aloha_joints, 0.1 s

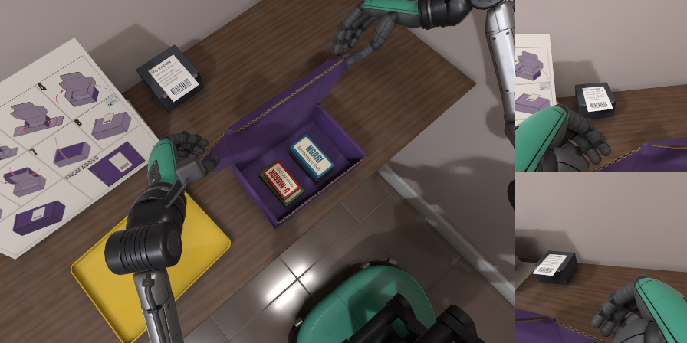R joints 52 12 6 73 43 -80 11, 673 -212 975, 3 65 -76, 100 -3 1, 18, tips 15 30 124, 21 64 125, 4 62 125, -12 63 122, -28 65 109. L joints 56 30 -33 81 57 -60 43, 668 113 974, 5 -64 -76, -100 -8 0, 19, tips 15 -29 124, 21 -64 125, 4 -63 125, -12 -63 122, -27 -65 110. Torso joints 247. Base. Camera 454 143 1449, 26 -16 -95, -60 -80 -3
[0.979, 0.522, -0.578, 1.418, 1.002, -1.044, 0.747, 0.20, 0.015, -0.029, 0.124, 0.021, -0.064, 0.125, 0.004, -0.063, 0.125, -0.012, -0.063, 0.122, -0.027, -0.065, 0.110, 0.900, 0.216, 0.111, 1.268, 0.748, -1.402, 0.199, 0.19, 0.015, 0.030, 0.124, 0.021, 0.064, 0.125, 0.004, 0.062, 0.125, -0.012, 0.063, 0.122, -0.028, 0.065, 0.109, 0.247, 0.000, 0.000, 0.000]

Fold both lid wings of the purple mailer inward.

[0.969, 0.509, -0.588, 1.413, 0.985, -1.026, 0.756, 0.12, 0.015, -0.033, 0.124, 0.021, -0.060, 0.125, 0.004, -0.058, 0.125, -0.012, -0.057, 0.122, -0.027, -0.059, 0.110, 0.882, 0.227, 0.073, 1.272, 0.768, -1.368, 0.217, 0.11, 0.015, 0.034, 0.124, 0.021, 0.060, 0.125, 0.004, 0.057, 0.125, -0.012, 0.058, 0.122, -0.027, 0.060, 0.109, 0.246, 0.000, 0.000, 0.000]
